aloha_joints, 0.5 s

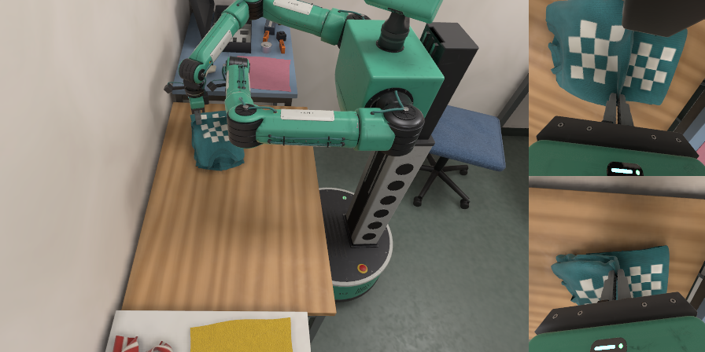R joints 96 27 -111 86 -81 70 45, 644 -123 99, -1 5 -100, 20 -98 -5, 5. L joints 87 -4 -99 86 81 -86 101, 518 -146 98, 12 7 -99, 19 -98 -5, 4. Torso joints 628. Base. Camera 499 923 999, -8 -64 -76, -100 6 5
[1.516, -0.063, -1.720, 1.495, 1.406, -1.496, 1.767, 0.04, 1.683, 0.477, -1.943, 1.509, -1.415, 1.225, 0.784, 0.04, 0.628, 0.000, 0.000, 0.000]

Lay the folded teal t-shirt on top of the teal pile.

[1.509, -0.137, -1.727, 1.405, 1.407, -1.473, 1.756, 0.05, 1.686, 0.530, -1.960, 1.536, -1.447, 1.213, 0.763, 0.00, 0.627, 0.000, 0.000, 0.000]
